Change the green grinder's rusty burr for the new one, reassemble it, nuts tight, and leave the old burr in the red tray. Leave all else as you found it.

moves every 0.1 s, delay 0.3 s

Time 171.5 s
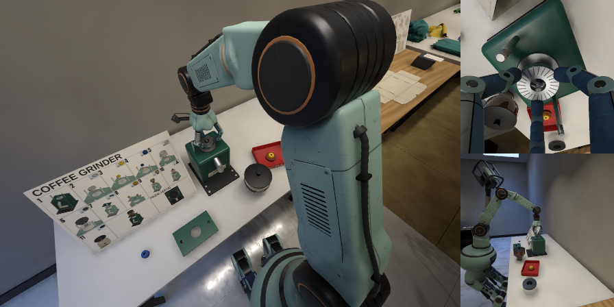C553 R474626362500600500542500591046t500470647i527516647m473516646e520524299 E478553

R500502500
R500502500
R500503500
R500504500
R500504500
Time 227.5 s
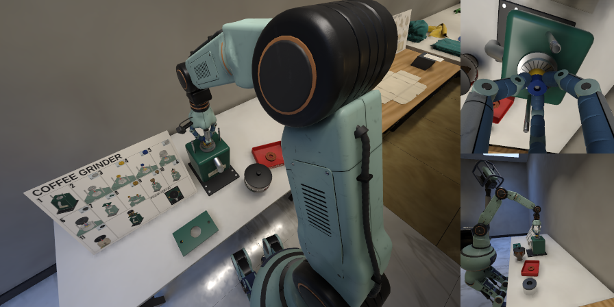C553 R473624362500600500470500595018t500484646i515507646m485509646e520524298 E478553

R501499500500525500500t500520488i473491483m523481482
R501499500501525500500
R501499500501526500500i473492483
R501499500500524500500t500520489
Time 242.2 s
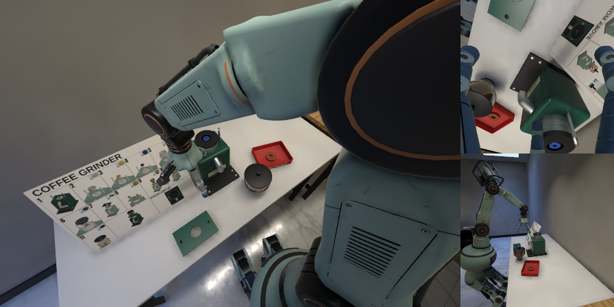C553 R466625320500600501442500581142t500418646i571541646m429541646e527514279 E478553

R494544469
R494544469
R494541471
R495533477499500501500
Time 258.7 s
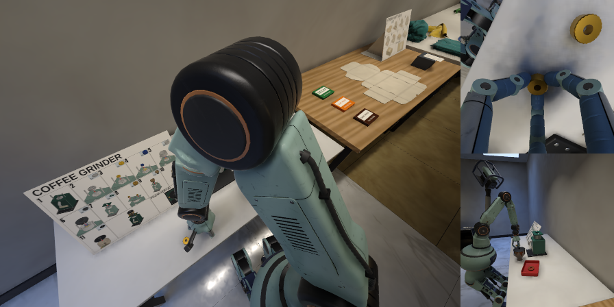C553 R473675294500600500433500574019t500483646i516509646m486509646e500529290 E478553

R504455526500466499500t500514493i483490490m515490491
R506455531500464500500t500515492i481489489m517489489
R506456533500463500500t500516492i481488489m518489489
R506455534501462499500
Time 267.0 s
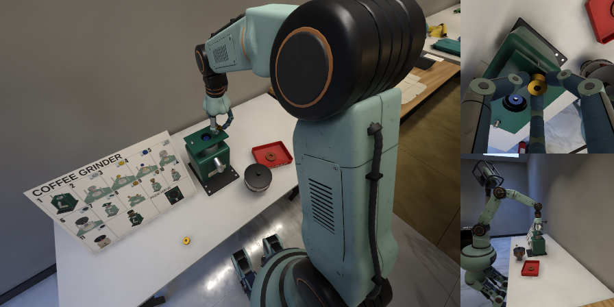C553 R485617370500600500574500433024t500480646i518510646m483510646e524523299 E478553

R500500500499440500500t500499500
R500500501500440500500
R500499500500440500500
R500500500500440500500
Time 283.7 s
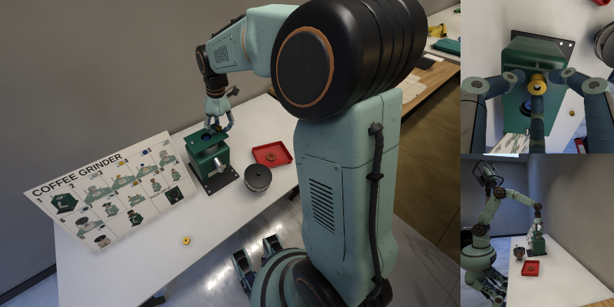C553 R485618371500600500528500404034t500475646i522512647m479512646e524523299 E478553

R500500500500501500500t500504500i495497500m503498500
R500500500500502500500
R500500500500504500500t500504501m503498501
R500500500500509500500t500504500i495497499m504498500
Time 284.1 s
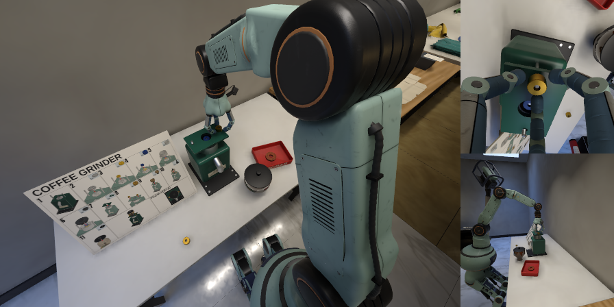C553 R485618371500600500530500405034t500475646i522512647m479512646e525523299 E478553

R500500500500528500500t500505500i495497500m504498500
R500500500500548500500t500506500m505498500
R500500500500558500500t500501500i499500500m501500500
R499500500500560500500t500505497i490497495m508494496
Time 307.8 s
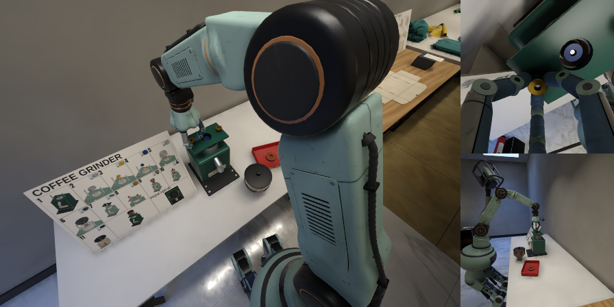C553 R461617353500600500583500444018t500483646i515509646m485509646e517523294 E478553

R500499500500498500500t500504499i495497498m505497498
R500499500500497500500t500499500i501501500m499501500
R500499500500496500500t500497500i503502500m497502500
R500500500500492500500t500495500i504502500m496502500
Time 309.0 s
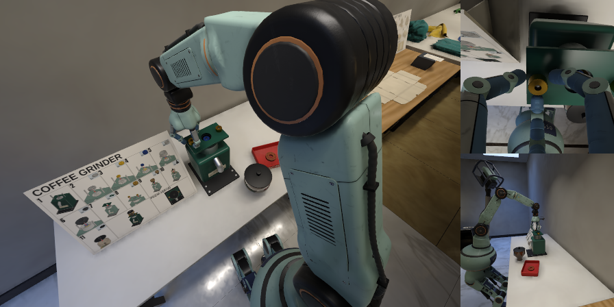C553 R461617353500600500597500525034t500475647i522513646m478512646e517523295 E478553

R500500500500441500500
R500500500500441499500
R500500500500441499500
R500500500499439500500
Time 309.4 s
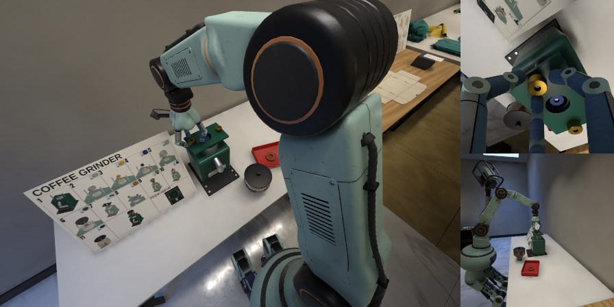C553 R461617354500600500540500592034t500475646i522513646m478512646e517523294 E478553

R500500500499440500500
R500500500500440499500
R500500500500440499500
R500500500500441500500
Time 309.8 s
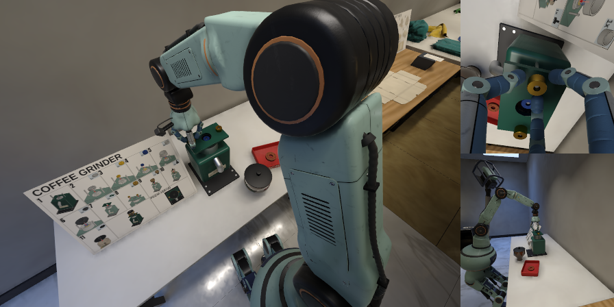C553 R461617353500600500454500589034t500475647i522513646m478512646e517523294 E478553

R500500500500440500500
R500500500500439500500
R500500500499440499500
R500500500500440499500
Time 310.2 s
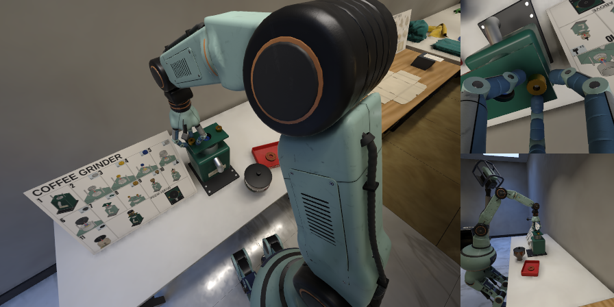C553 R461617354500600500402500520034t500475647i522513646m478512646e517523294 E478553

R500500500500439500500
R500500500500439500500
R500500500500440500500
R500500500500441499500
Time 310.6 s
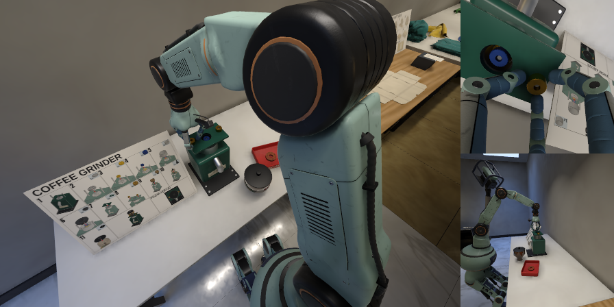C553 R461617353500600500423500436034t500475647i522513646m478512646e517523294 E478553

R500500500500441499500
R500500500500444500500
R500500500500465500500
R500500500500488500500
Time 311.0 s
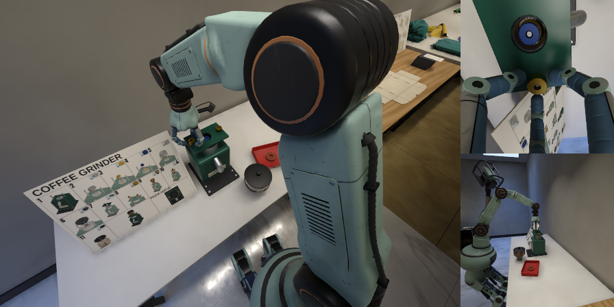C553 R461617354500600500503500400034t500475646i522513646m478512646e517523294 E478553

R500500500
hold
Rt500505500i496498500m504498500
R500500500500501500500
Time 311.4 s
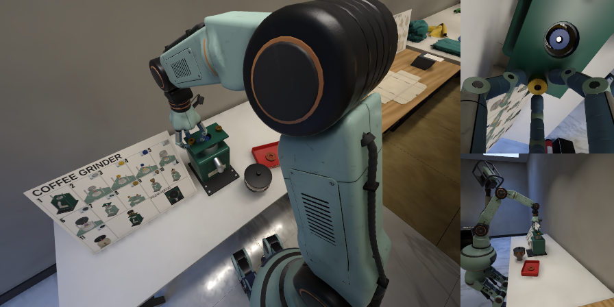C553 R461617354500600500554500416034t500475647i522513646m478512646e517523294 E478553

R500500500500502500500t500505500
R500500500500504500500t500505500i496498500m504498500
R500500500500509500500t500505500i496498500m504498500
R500500500500528500500t500501500i496498500m504498500
R500500499500548500500t500499500i501500500m504497500
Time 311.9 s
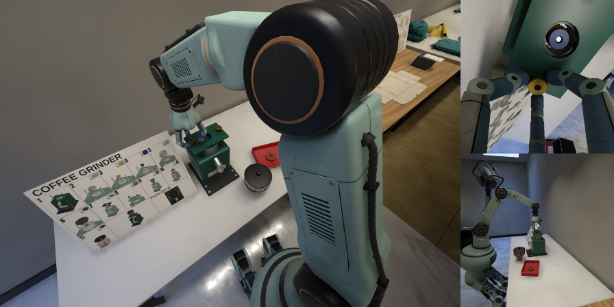C553 R461617354500600500552500415026t500480646i518511646m482511646e517523294 E478553

R500500499500558500500t500507497i492496496m506495496
R500500500500559500500t500514494i486492492m513490492
R501500500500560500500t500520490i480489488m518488488
R501500500500560500500i481489489
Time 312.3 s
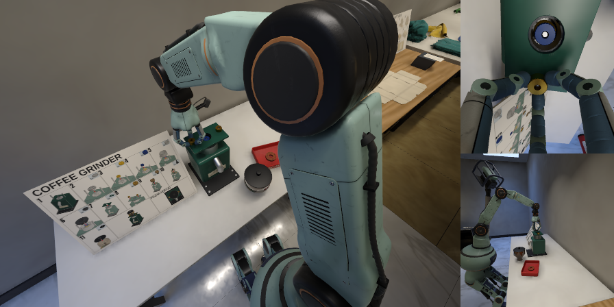C553 R461617353500600500514500401022t500481647i517510647m484510647e517523294 E478553

R501499499500560501500
R500499499501560501500t500517492i483488490
R500499499500560500500
R500499499500560500500
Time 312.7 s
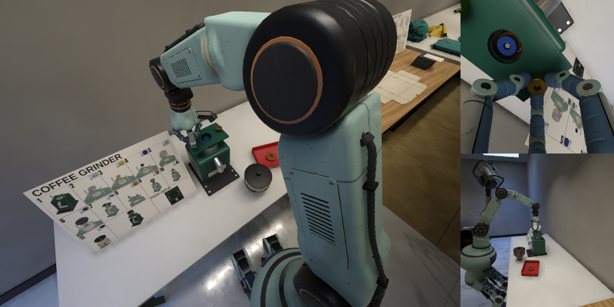C553 R462617354500600500432500427018t500483646i515510646m485508646e517523294 E478553

R500499499500561500500
R500499499500559500500
R499499499500560501500t500517491i483487489
R499499499501560501500
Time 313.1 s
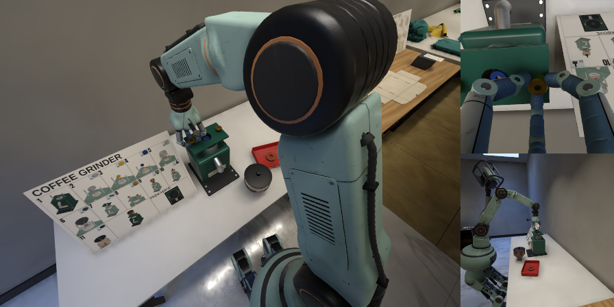C553 R462617354500600500400500508018t500483647i515510646m485508646e517523294 E478553

R499499499501560500500
R499499499500561500500
R499499500500559501500
R499499500501560501500i484486490
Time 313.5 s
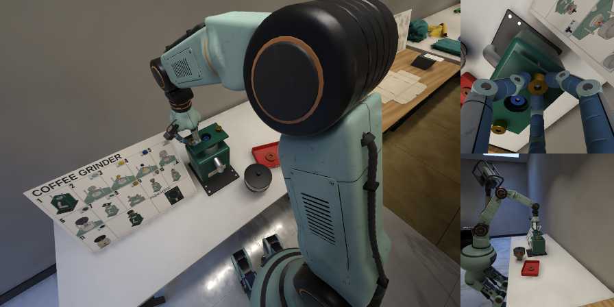C553 R462617353500600500443500582018t500483646i515510646m485508646e517523294 E478553

R499499500501560500500
R499499500500561500500
R499500500500560501500
R499500500501559501500
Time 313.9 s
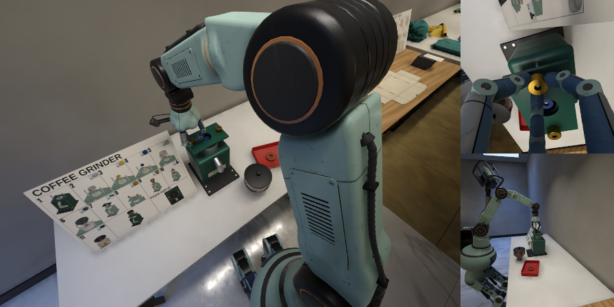C553 R462618353500600500529500596018t500483646i515510646m485508646e517523294 E478553

R499499501501559500500
R500499501500559500500
R500500501500560500500
R500500501500556500500
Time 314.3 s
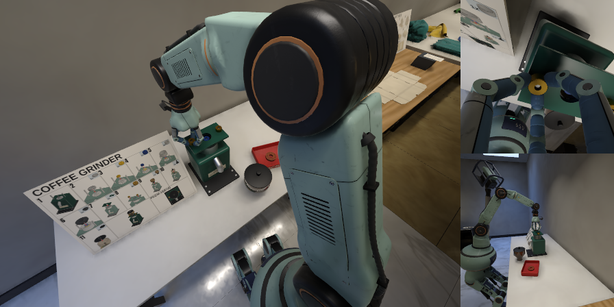C553 R462618353500600500593500536018t500483646i515509646m486509646e517523294 E478553

R500499500501535500500
hold
R501499500500502500500t500514493i486487491m514490491
Rt500512494i489489493m511492493
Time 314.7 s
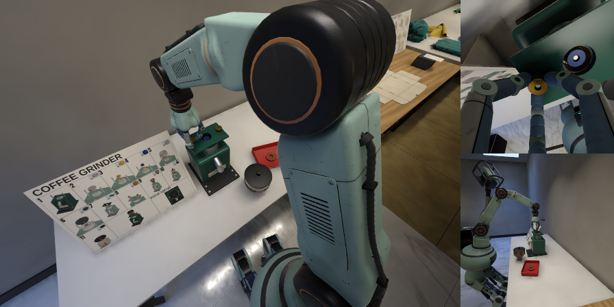C553 R461618353500600500588500452018t500483646i515509646m486509646e517523295 E478553

Rt500509496i492492495m509494495
R500500501500499500500t500504499i497497499m503498499
R500500501500497500500t500499500i501501500m499501500
R500500501500496500500t500497500i503502500m498502500
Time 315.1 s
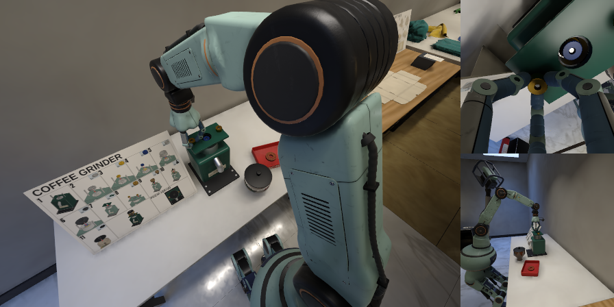C553 R462618353500600500582500442019t500482647i516509646m486508646e517523294 E478553

R500500501500492500500t500495500i504502500m496502500
R500500500500472500500t500494500i506503500m495503500
R500500500500451500500i504502500m495503500
R500500500500442500500i502501500
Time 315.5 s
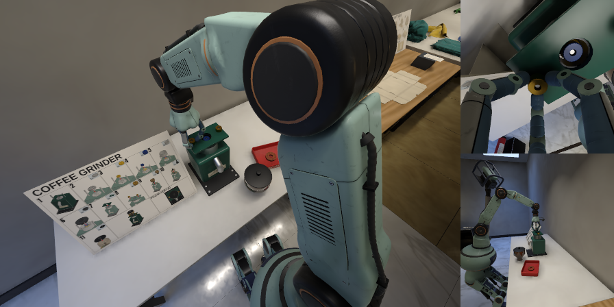C553 R461618354500600500584500446024t500480647i518510646m483510646e517523295 E478553

R500500500500441499500m499501500
R500500500499440499500
R500500500499439500500
R500500500500439500500
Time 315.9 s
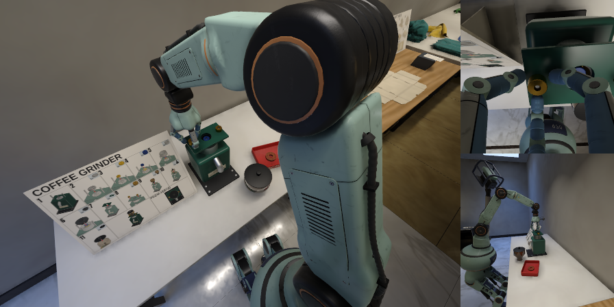C553 R461617354500600500599500514034t500475647i522513646m478513646e517523294 E478553

R500500500500441500500
R500500499499441500500
R500500500499441500500
R500500500500440500500
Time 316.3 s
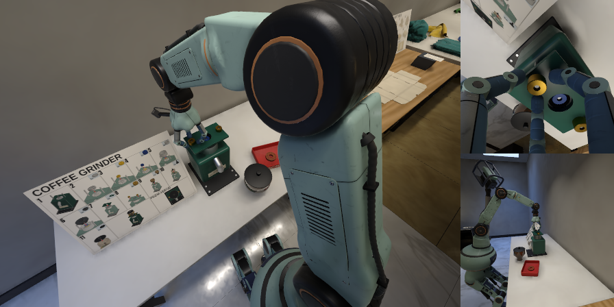C553 R461617354500600500550500587034t500475647i522513646m478513646e517523294 E478553

R500500500500440500500
R500500500500440499500
R500500500500440499500
R500500500500440500500
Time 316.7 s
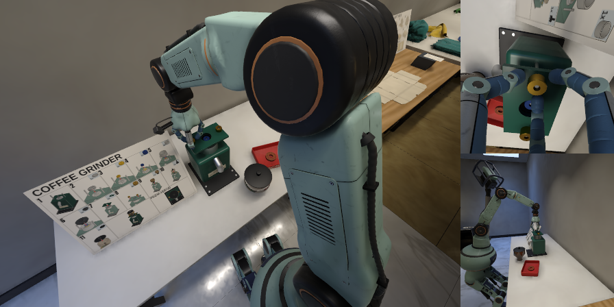C553 R461617353500600500464500593034t500475647i522513646m478513646e517523295 E478553

R500500500500440500500
R500500500500440500500
R500500500500440499500
R500500500500440499500
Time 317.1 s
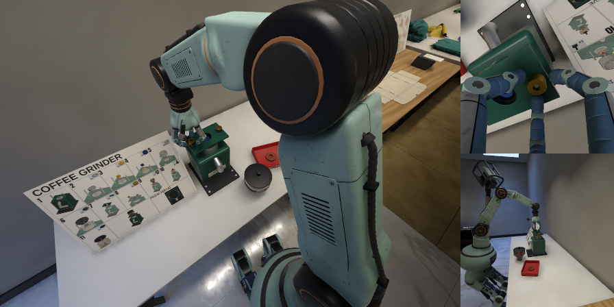C553 R461617354500600500405500530034t500475647i522513646m479513646e517523294 E478553

R500500500500441500500
R500500500499441500500
R500500500500441499500
R500500500500440499500
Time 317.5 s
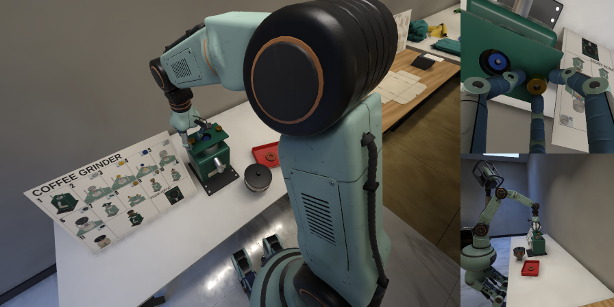C553 R461617354500600500417500444034t500475647i522513646m479513646e517523294 E478553

R500500500500439500500
R500500500500440500500
R500500500500445500500
R500500500500464500500
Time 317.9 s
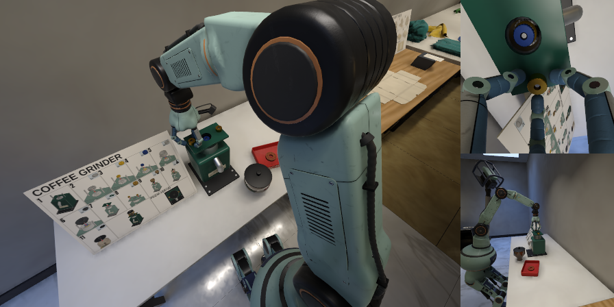C553 R461617354500600500492500400034t500475647i522513646m479513646e517523295 E478553

hold
hold
R500500500500500500500
hold
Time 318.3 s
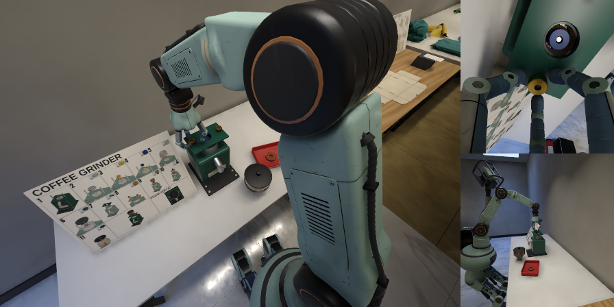C553 R461617354500600500554500416034t500475647i522513646m479513646e517523294 E478553

Rt500506499i496498500m504497500
R500500500500501500500
R500500500500503500500t500506500i496498500
R500500500500504500500t500504500i496498500m504498500
R500500500500508500500t500504500i496498500m504498500
R500500500500528500500t500505500i496497500m504498500
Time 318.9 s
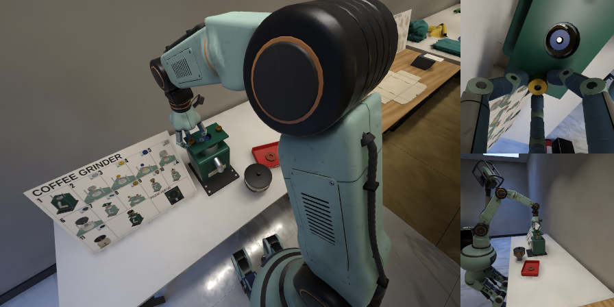C553 R461617354500600500553500415026t500480646i519511646m481511646e517523294 E478553

R500500500500549500500t500503499i496498498m503498498
R500500500500557500500t500509496i489494494m510492494
R500500499500560500500t500514492i481490489m517488489
R500500499500560500500t500516491i480489488m519487488
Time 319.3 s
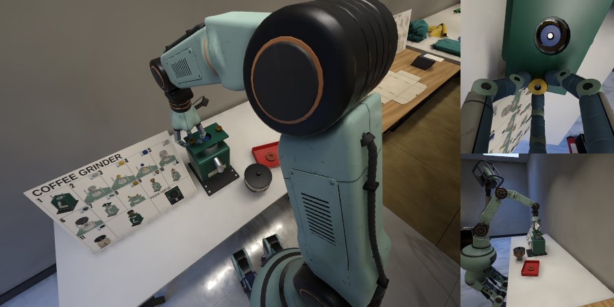C553 R461617354500600500525500403021t500482647i517510647m484510647e517523294 E478553

R500500500500560500500m518488489
R500499500500560500500i482490489
R500499500501561500500m517488489
R500499499501560501500
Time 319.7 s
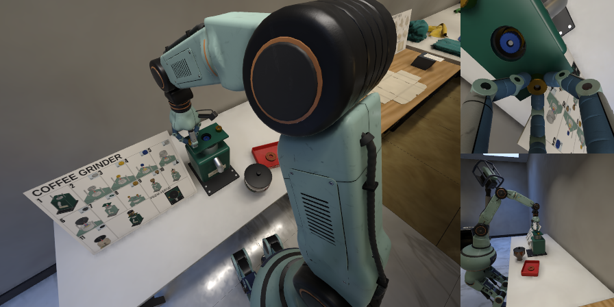C553 R461618353500600500441500419019t500483646i515509646m485509646e517523294 E478553

R500499499500560501500
R500499500500560500500
R500499500500560500500
R500499499500560501500
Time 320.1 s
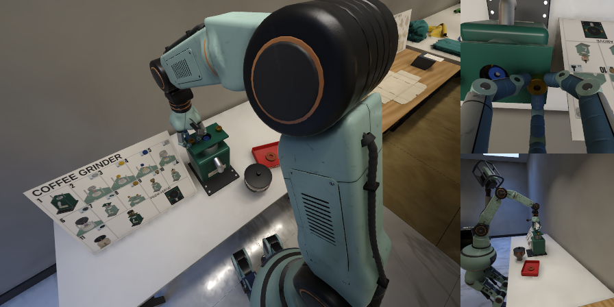C553 R462618353500600500400500496018t500483646i515509646m485509646e517523294 E478553

R500499500500559501500
R499499500500560500500
R499499499500561500500m517487489
R499499500501561500500
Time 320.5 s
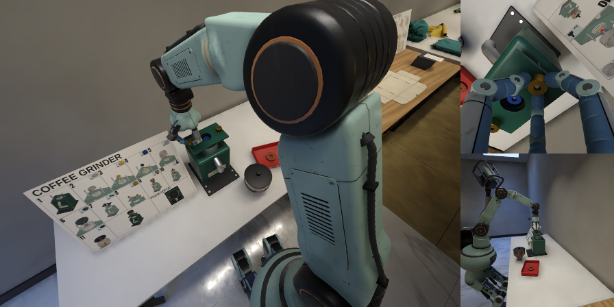C553 R462618353500600500435500576018t500483646i515509646m485509646e517523294 E478553

R500499500501560500500
R500499500501559501500
R499499500500560501500
R499499500500560500500
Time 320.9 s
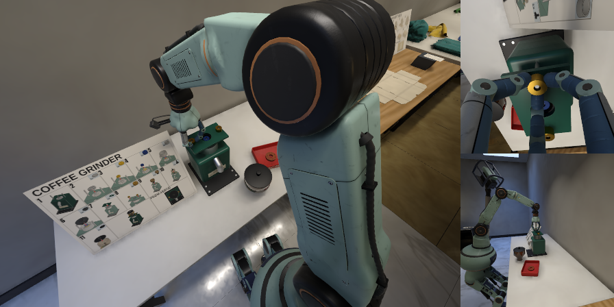C553 R461618354500600500519500598018t500483646i514509646m485509646e517523295 E478553

R499499500500561500500i484488490m517487489
R500499500501560500500
R500499500501560500500
R499499500501560500500
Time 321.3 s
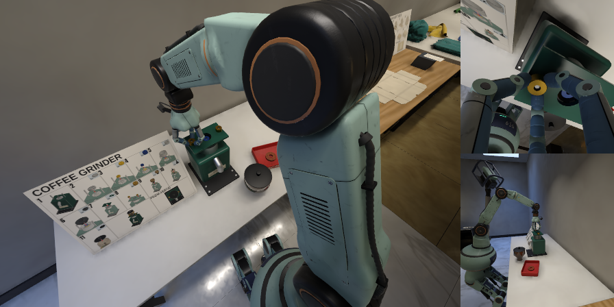C553 R461618354500600500588500547018t500483646i515509646m485509646e517523295 E478553

R499499500500556501500
R500499500500536501500
R500499500500513500500
Rt500513494i486490492m514488491
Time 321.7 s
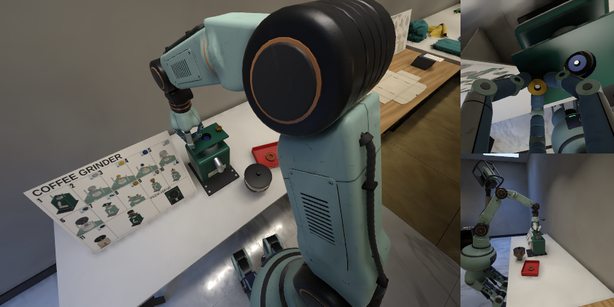C553 R461618353500600500592500461019t500483646i515509646m485509646e517523295 E478553

Rt500511495i489492494m510489493
Rt500508496i491494495m508492495
R500499500500499500500t500503499i497498499m503497499
R500500500500498500500t500499500i501500500m500501500
R500500500500496500500t500497500i503501500m498502500
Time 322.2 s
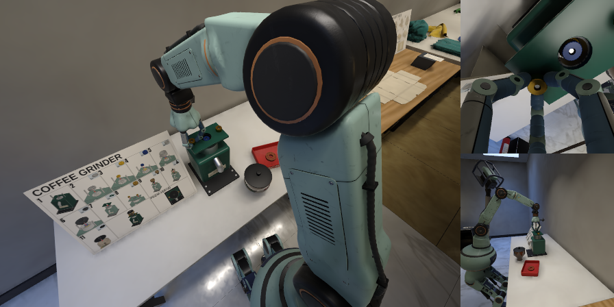C553 R462618353500600500582500442019t500483646i515509646m485509646e517523295 E478553

R500500500500491500500t500495500i504502500m496503500
R500500500500472500500t500494500i505503500m495503500
R500500500500452500500
R500500500500442500500t500498500
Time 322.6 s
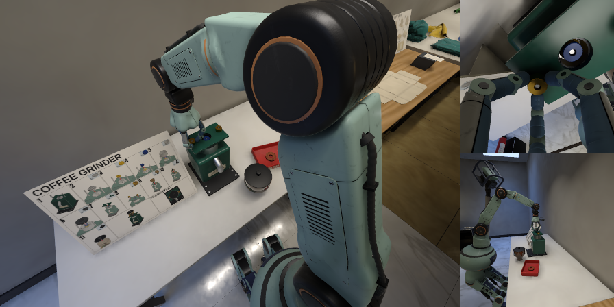C553 R462618353500600500584500446024t500480647i517510646m483510646e517523295 E478553

R500500500500440499500m499500500
R500500500500441499500
R500500500500439500500
R500500500499440500500
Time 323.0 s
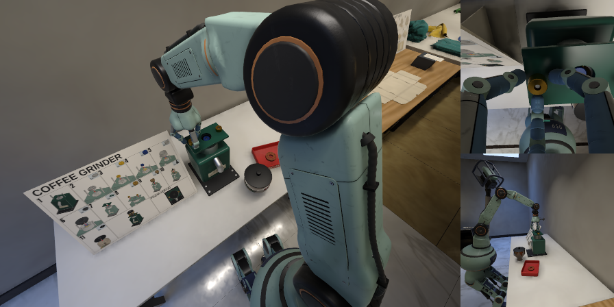C553 R462618353500600500599500514034t500475647i522513647m479513646e517523294 E478553

R500500500499441500500
R500500500500441500500
R500500500500440500500
R500500500500440499500
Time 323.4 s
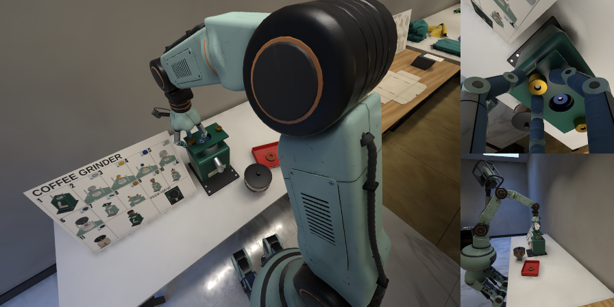C553 R461618353500600500551500586034t500475647i522513647m479512646e517523295 E478553

R500500500500441499500
R500500500499441500500
R500500500499439500500
R500500500500441500500
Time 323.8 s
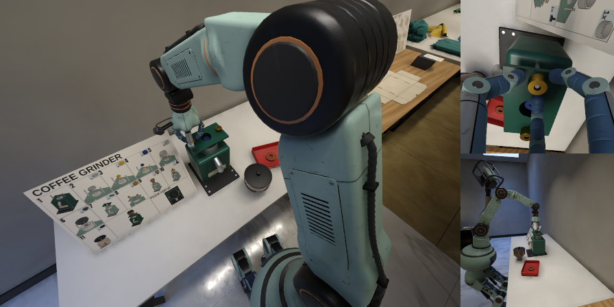C553 R461618353500600500465500594034t500475647i522513647m479512646e517523294 E478553

R500500500500440500500
R500500500500441499500
R500500500500440499500
R500500500500440500500
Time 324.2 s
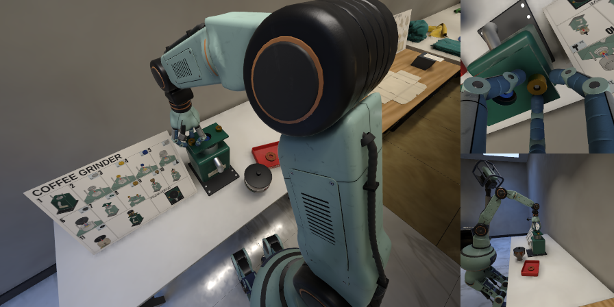C553 R462618353500600500405500531034t500475647i522513647m479512646e517523294 E478553

R500500500500441500500
R500500500500440500500
R500500500500439499500
R500500500500440499500
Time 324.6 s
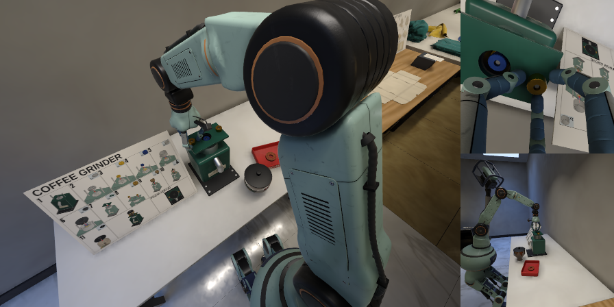C553 R462618353500600500417500445034t500475647i522513647m479512646e517523294 E478553

R500500500500440500500
R500500500499441500500
R500500500500443500500
R500500500500465500500
